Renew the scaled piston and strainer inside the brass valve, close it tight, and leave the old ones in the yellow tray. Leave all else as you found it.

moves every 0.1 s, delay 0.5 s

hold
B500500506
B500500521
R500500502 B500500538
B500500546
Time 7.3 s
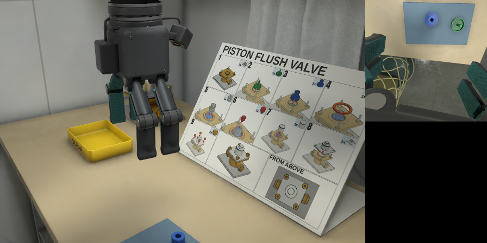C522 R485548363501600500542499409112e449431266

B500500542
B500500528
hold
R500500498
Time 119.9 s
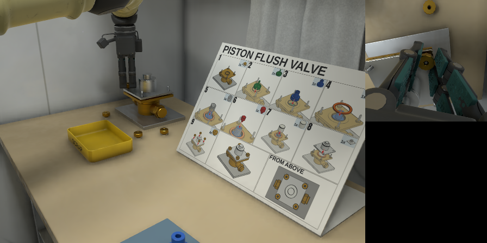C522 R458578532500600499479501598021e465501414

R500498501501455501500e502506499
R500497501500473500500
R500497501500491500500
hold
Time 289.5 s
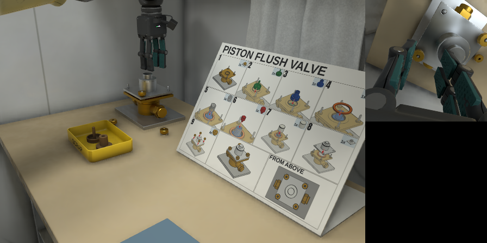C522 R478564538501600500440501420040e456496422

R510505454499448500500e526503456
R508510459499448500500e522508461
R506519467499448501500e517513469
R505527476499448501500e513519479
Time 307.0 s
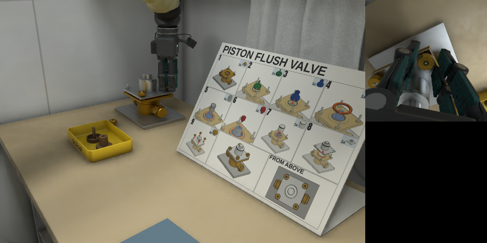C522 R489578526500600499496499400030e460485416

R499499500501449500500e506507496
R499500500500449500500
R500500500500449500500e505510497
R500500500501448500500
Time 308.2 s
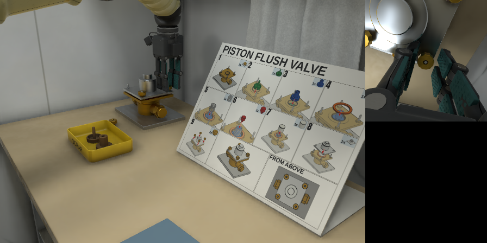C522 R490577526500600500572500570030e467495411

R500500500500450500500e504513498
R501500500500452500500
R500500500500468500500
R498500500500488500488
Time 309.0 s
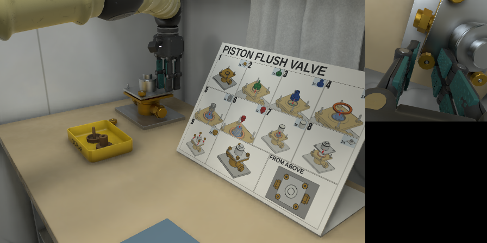C522 R490578526500600500431500572030e470503409

R500500500500548500500
R500500500500551500500e498493502
R500500500500551500500
R500500500500551500500e498494502
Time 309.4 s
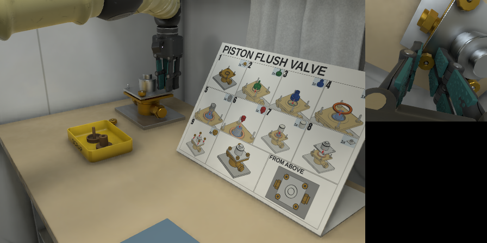C522 R489578526500600500429500571022e470502409

R500500500499552500500
R500500500499552500500e496494503
R500500500499551500500
R500500500499551500500e496495503
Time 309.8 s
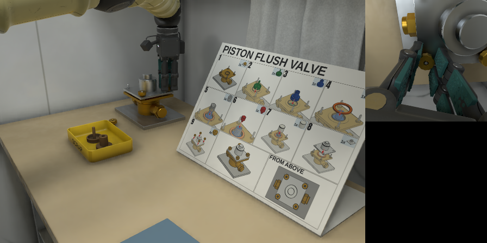C522 R489578526500600500485500599022e469499409

R500500500499552500500
R500500500499552500500
R500500500499552500500e495494504
R500500500499551500500
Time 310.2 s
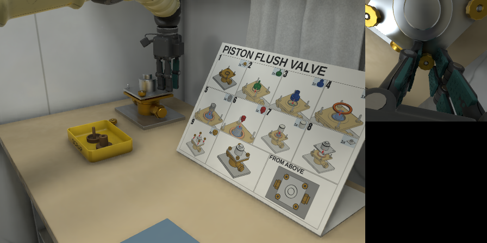C522 R489578526500600500560500580022e468496410

R500500500500551500500
R500500500500552500500e495492504
R500500500499552500500
R500500500499551500500e494494504
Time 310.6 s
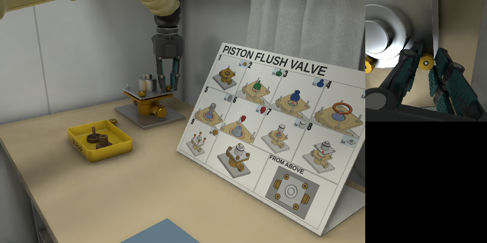C522 R489578526500600500599500513022e466492412

R500500500499552500500
R500500500500552500500
R500500500500551499500e493490504
R500500500499551499500
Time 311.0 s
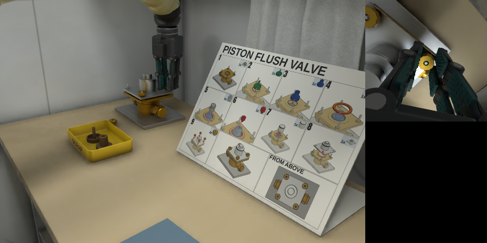C522 R489578526500600500579500438022e463489413

R500500500499551500500
R500500500499538500500e494496504
R500500500499517500500
R500500500500504500500
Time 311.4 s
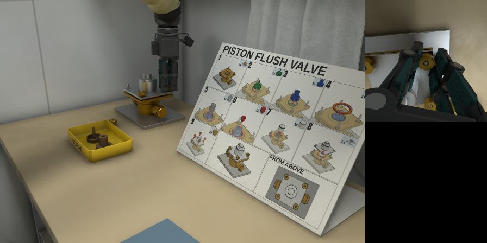C522 R489578526500600500511500401022e460485415

hold
R500500500500500500510
R500500500500498500508
R500500500500495500500
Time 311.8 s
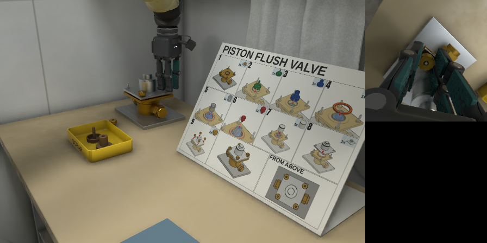C522 R489578526500600500444500417022e457482417

R500499500500481500500
R500499500500461500500
R500500500500450500500e508509494
R500500500501447500500
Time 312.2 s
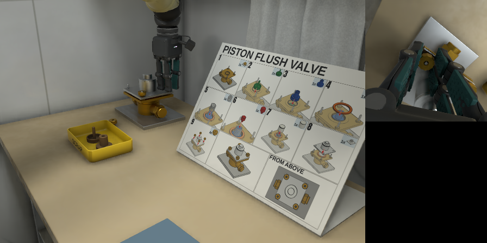C522 R489578526500600500441500419025e457482417

R500500500501447500500
R500500500500448500500e507510495
R499500500500449500500
R500500500500449500500
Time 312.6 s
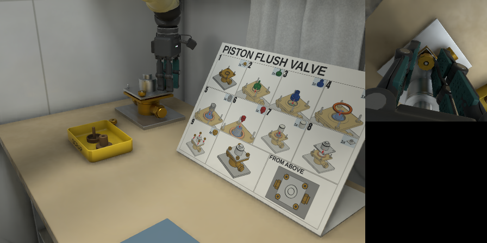C522 R489578526500600499470499405030e458484416

R500500500500449500500e506510496
R500500500501449500500
R501500500501449500500
R499500500500449500500e504508497
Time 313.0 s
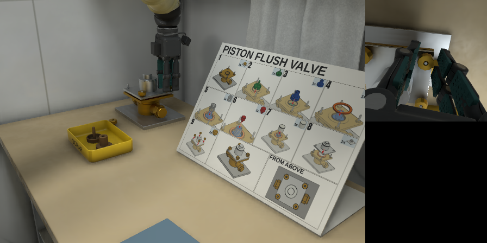C522 R489578526500600500548500412030e462488414

R498500500500449500500
R500500500500449500500e504508496
R501499500501449500500
R500500499501449500500e506508495
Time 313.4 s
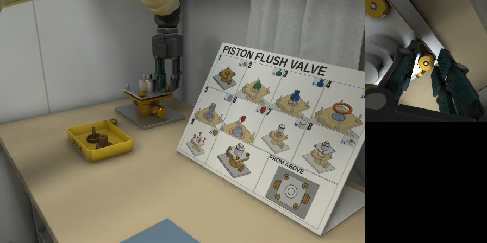C522 R490578526500600500596500472030e465491412

R499500500500449500500
R499500500500449500500
R500500500501449499500e504506498
R500500500501449500500
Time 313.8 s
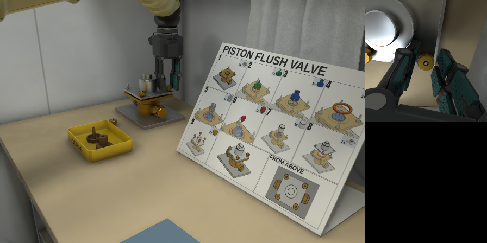C522 R489578526500600500587500548030e466495411

R500500500500450500500e503510499
R500500500500449500500
R500500500500449500500
R500499500501449500500e504510497
